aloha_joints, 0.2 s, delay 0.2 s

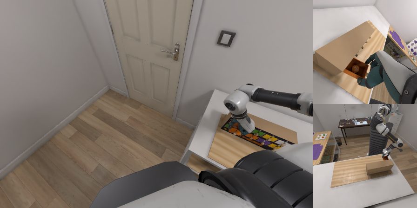R joints -32 90 97 -115 88 -33, 213 -533 142, 1 4 -100, -69 -73 -3, 30, tips 16 15 125, 15 75 125, 7 45 63, -10 43 56, -22 42 51. Torso joints 449. Base. Camera 62 -30 745, 59 -19 -78, -31 -95 0
[-0.561, 1.563, 1.692, -2.011, 1.531, -0.569, 0.32, 0.016, 0.015, 0.125, 0.015, 0.075, 0.125, 0.007, 0.045, 0.063, -0.010, 0.043, 0.056, -0.022, 0.042, 0.051, 0.449, 0.000, 0.000, 0.000]

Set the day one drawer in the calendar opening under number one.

[-0.541, 1.505, 1.748, -2.152, 1.557, -0.459, 0.16, 0.015, 0.029, 0.123, 0.016, 0.061, 0.123, 0.007, 0.045, 0.063, -0.011, 0.043, 0.055, -0.021, 0.041, 0.051, 0.449, 0.000, 0.000, 0.000]
